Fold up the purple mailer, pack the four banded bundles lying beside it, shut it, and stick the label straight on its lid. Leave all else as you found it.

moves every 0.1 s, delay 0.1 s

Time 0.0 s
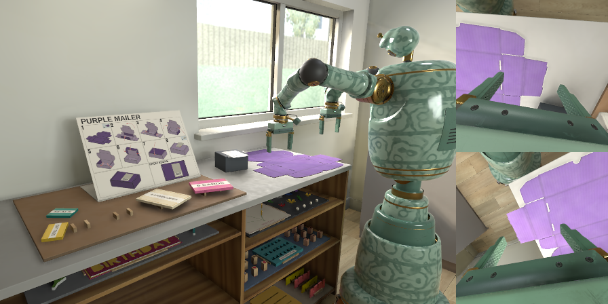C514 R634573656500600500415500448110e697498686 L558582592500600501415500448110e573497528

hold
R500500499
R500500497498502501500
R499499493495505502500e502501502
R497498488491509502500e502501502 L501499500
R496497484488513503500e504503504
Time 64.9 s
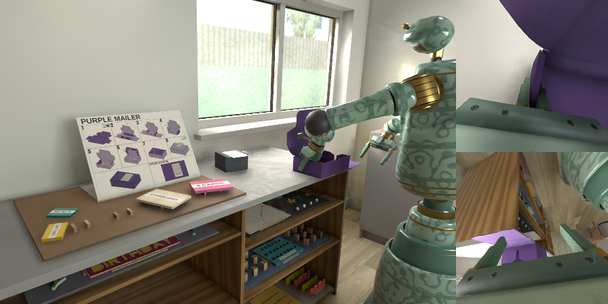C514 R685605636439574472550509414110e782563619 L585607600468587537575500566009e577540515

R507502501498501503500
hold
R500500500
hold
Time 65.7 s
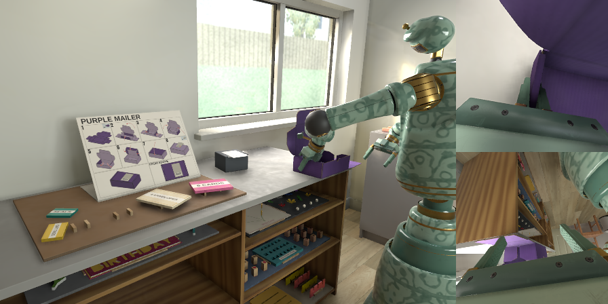C514 R689609636435570471549509413110e785564612 L585607600468587537575500566009e577540515

R494525494
R487517487500501500500e489515487
R480505482e488515489
R483485486e496504500
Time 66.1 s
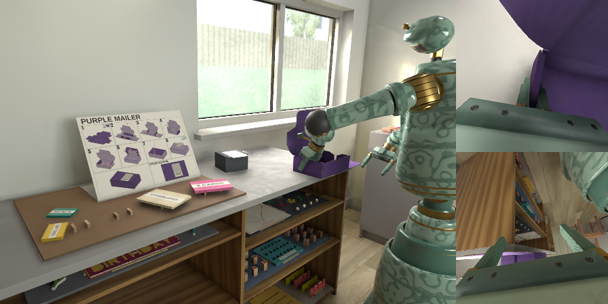C514 R684618632434570471548509413110e780570608 L585607600468587537575500566009e577540515

R491469494
R491463495
R487465494
R484466494
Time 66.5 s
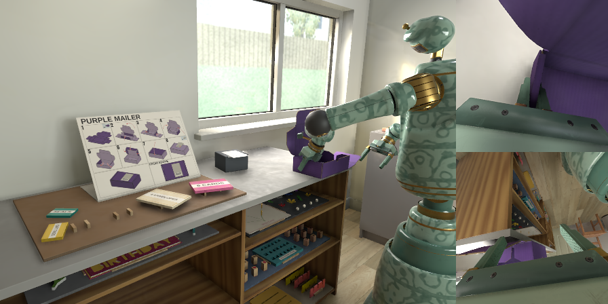C514 R679606628435570472548509413110e780569611 L585607600467587536575500566009e577540515

R481468494e490499521
R478472496500500500500e483502521
R476478499501502499500
R475485504501504497500
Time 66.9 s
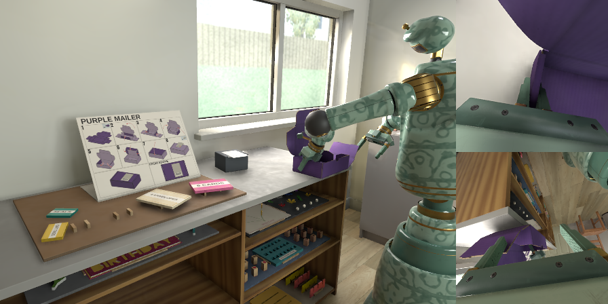C514 R671593626435571472547509412110e776568620 L585607600468587537574500567009e577540515

R474491509501506495500
R473494511501507494500
R474496509502507495500e467507516
R479500503506509495500e470511507
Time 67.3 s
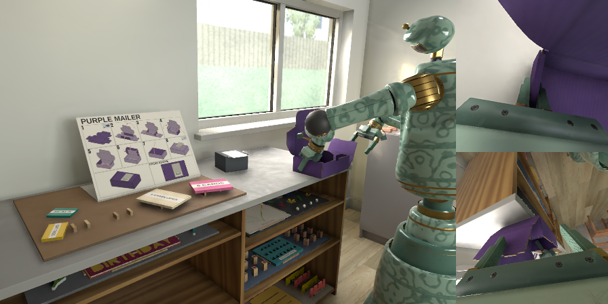C514 R660589630438576480540507408110e764569631 L585607600467587536574500567009e578540515

R483503496510511494500e472513500
R485505491512511494500
R485506491512511493500
R483508493509512491500
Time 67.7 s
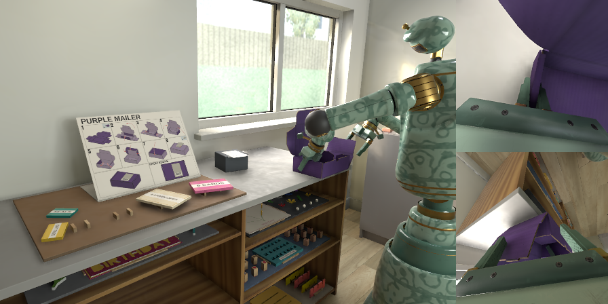C514 R652591628444583501526518405110e751574632 L585607600468587536575500566009e577540515

R481508496507510489494
R485505497506503490500
R490501498506497492480
R494500498508496494500
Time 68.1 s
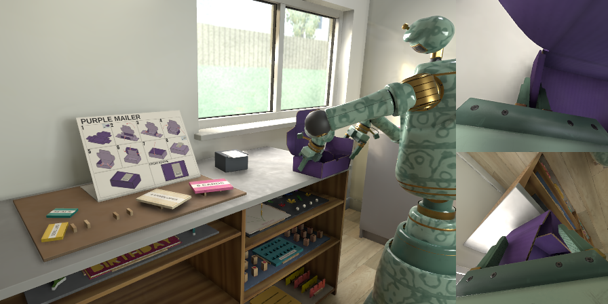C514 R646593626457589515519526405091e734578631 L585607600468587536575500566009e577540515

R495498497510496496500
R496497496511493499500
R495496496511488501500
R496496496511485502500
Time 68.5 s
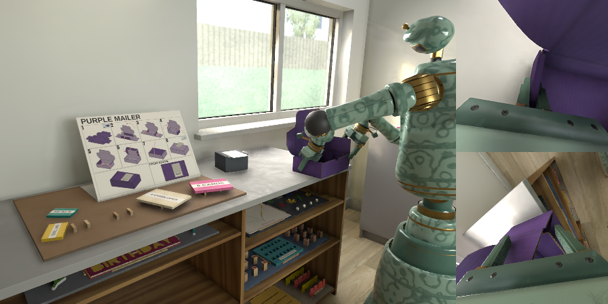C514 R644592625459587525529539412090e727578631 L585607600468587537575500566009e577540515

R495496496510484502500
R495497496507483500500
R495499496503483498500
R495500495501482497500
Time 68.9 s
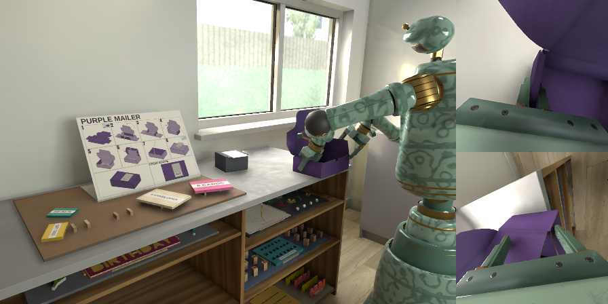C514 R642591624452584526548550427090e729576634 L585607600468587537575500566009e577540515

R494501495501482496500
R494501495501482496500
R494501495501483496500
R495503496500486492500
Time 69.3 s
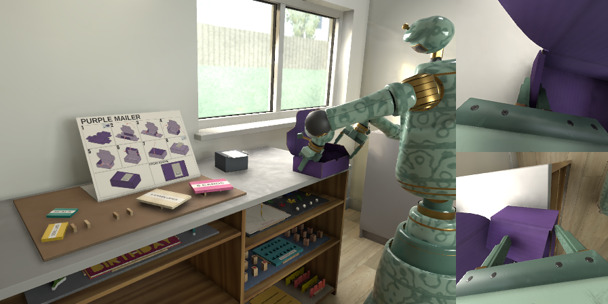C514 R639591622451586515567548443090e728572639 L585607600468587537575500566009e577540515

R495504497500488489500
R495504497499490487500
R495505497499492487500
R497505499499496488500
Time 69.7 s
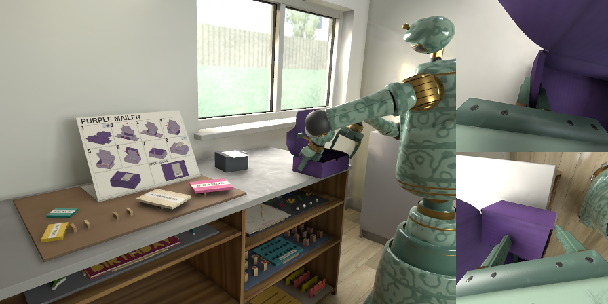C514 R638593620465593507583535456090e721568642 L585607600467587536575500567009e577540515

R498505501499501490500
R499505502499505491500
R500505503499506490500
R500506503498506488500
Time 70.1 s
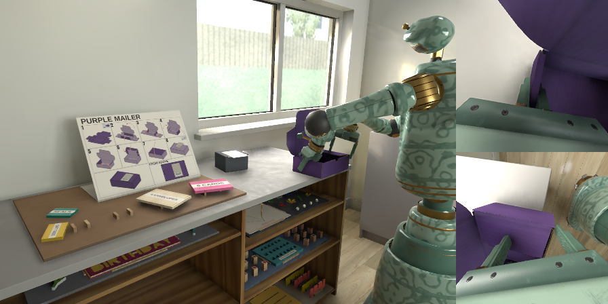C514 R637595620479598506586521454090e713564644 L585607600467587536574500567009e577540515

R500509503497507487500
R501510504495508488500
R502512504494509489500
R503514506495513492500
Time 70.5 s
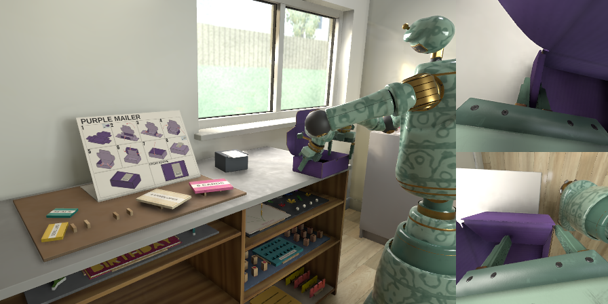C514 R637598621497600501583503445089e706560645 L585607600467587536574500567009e578540515

R503514505497515495510e501505497
R505514495502507498500
R506514486506497500500
R506511490506489500500
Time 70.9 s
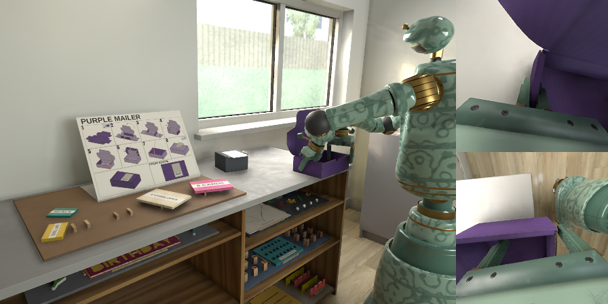C514 R639603620502600500576498435100e705561644 L585607601468587536575500566009e577540515

R504505499505484499500
R504502505505482498500
R504502507504482498500
R504502507504482498500e504503498
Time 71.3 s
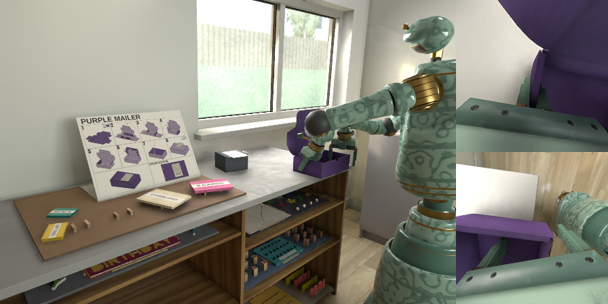C514 R641606620503600508589501455100e705563643 L585607601468587536575500566009e577540515

R504502507504482498503e504504498
R503501507504482498500e504503499
R503501507504482498494
R501501507504482499500
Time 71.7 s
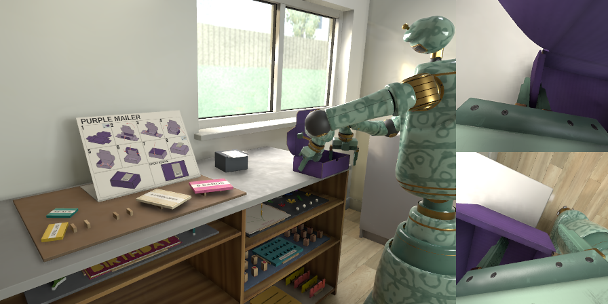C514 R642606623502599515598501481103e707564642 L585607601468587536575500566009e577540515

R499501507504482500486
R496500508505482500500
R495499509505482500492
R494498509504482501500
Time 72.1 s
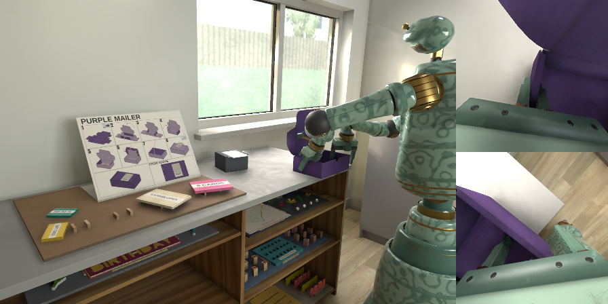C514 R641606626497598521600501509081e709565642 L585607601468587536575500566009e578540515

R494498509504482501489
R491499511505481501500
R488499513505481502488
R484499516504482502500
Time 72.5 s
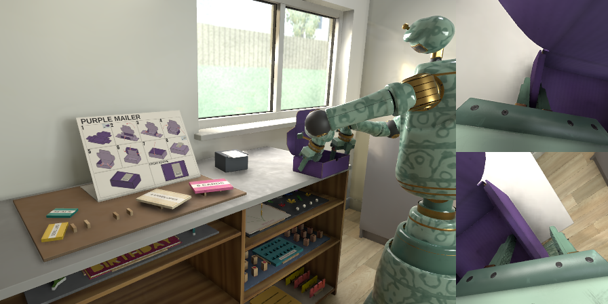C514 R638606630489596526593501537058e710565642 L585607600468587536575500567009e578540515

R481499518504482502487
R480500518504482503500
R481500517504484503500
R488499511502490502500
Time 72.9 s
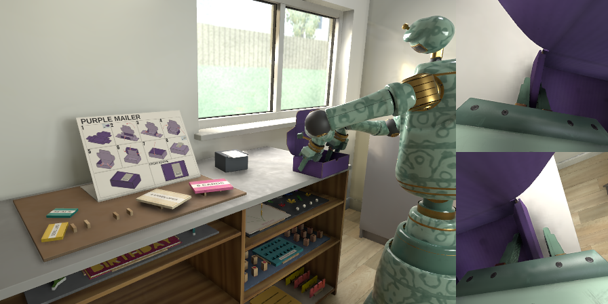C514 R630606637479594527580501560045e711564644 L585607601467587536574500567009e578540515

R495500505501496501500
hold
hold
hold
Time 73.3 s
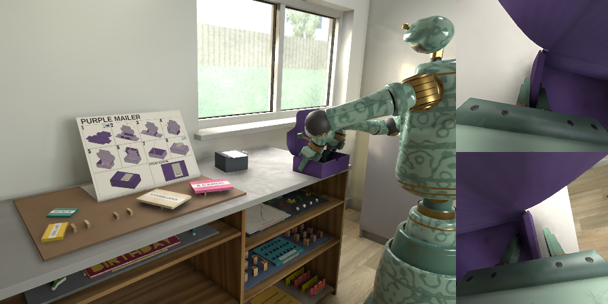C514 R628605639476593526576501565045e710563644 L585607601468587536575500567009e578540515

R498503498500499500500
R497505497500499500483 L500503500
R499504499
R502501502500500500484 L500502500
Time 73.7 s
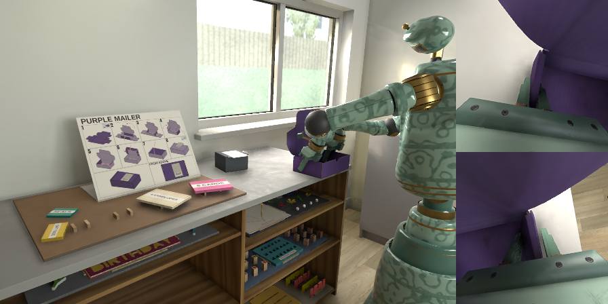C514 R627607638475593526575501566029e710563644 L585607601468587536575500566009e578540515

R504501504e504502499 L500501499
R505502504501499499490e503503499
R505502504502499498490 L499500499
R503503503502500498490
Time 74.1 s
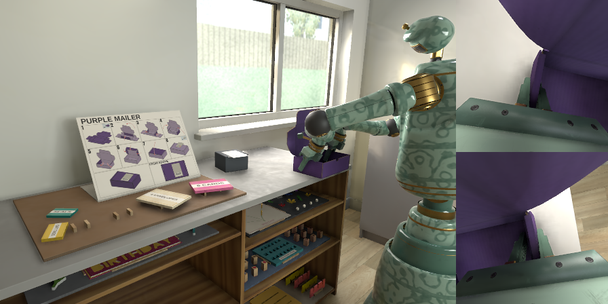C514 R628606639474593525575503566021e711564644 L585607601468587536575500566009e578540515

R502504503502500498490 L499499500
R502504503502500498491 L497498500
R502505502502499498492 L489498501
R500505502502499498492 L480498502
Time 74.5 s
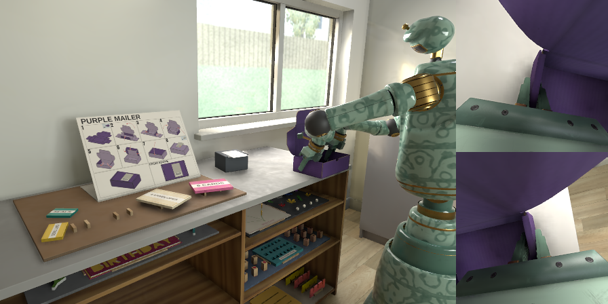C514 R628605640474593525575503566014e712564644 L585607601468587536575500566009e577540515

R492505502501500498494 L474499502
R485505504501499498495 L469500500
R482505505501498499495 L467500500
R481505506 L469499500
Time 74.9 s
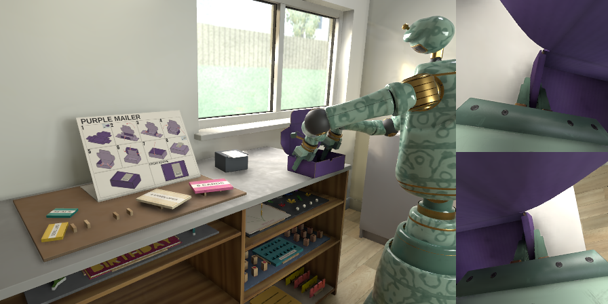C514 R622605640476593526576501565010e707563643 L577607602469588537577500564009e577539514

R481505506 L477499498
R483505506
R489506504505498503500 L493500498
R496508503509499507500
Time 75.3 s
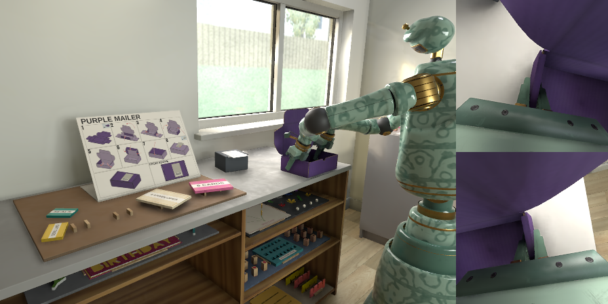C514 R614605641476593527575501566009e699561640 L570606602468588536575500566009e576538514

R499509502512500511500 L499500501
R500510501513499511500
R501511499509499508500
R502512497504499504510 L499500500
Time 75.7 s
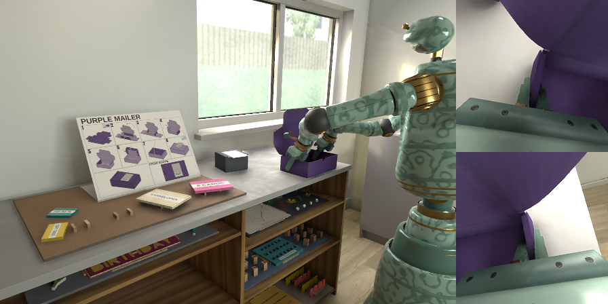C514 R613605642466586539576501565010e701563640 L570607602468588536575500566009e576538514

R503512497502498502508
L499501500
R501508500
R501511500
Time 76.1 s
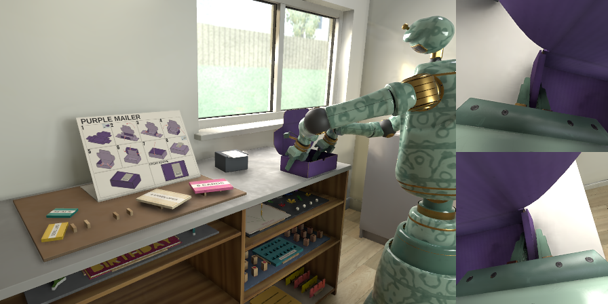C514 R613606642465586538575501566018e702564640 L570607602468588536575500566009e576538514

R501513500
R502515500503500502500
R502516501
R502518501
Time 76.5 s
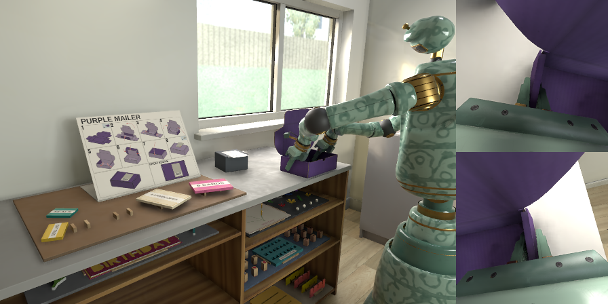C514 R613607641466586537575501566018e702564640 L570607602468588536575500566009e576538514

hold
hold
R501516502
hold
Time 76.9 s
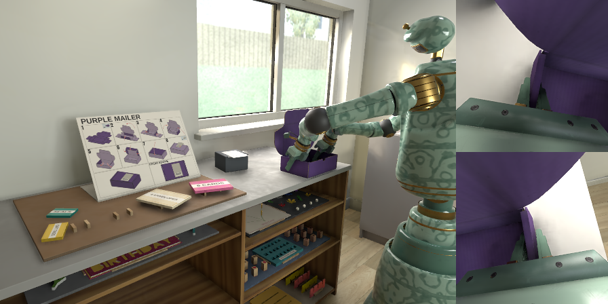C514 R613608641467587535575502567018e702564640 L570607602469588536575500566009e576538514

hold
R501514502 L500502501502500502500
R501512502506500504500 L501503500504499504500
R501511502 L502504500505499505500
R502509502 L502505500506499506510
R502507502505501504500 L502506500506500505509
